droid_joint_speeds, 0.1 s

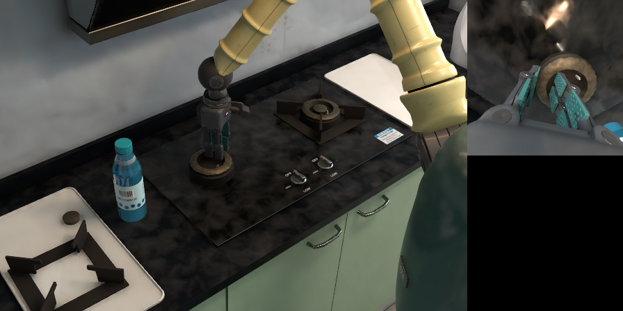R joints 158 34 -17 117 -42 -36 26, 567 -529 51, 0 0 -100, 37 93 0, 30. Torso joints 552. Base. Camera 531 749 1040, -1 -78 -62, -100 0 0

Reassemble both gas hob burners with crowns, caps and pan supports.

[-0.02, 0.01, 0.00, -0.01, 0.00, 0.00, -0.01, 0.85, 0.000, 0.000, 0.000, 0.00]
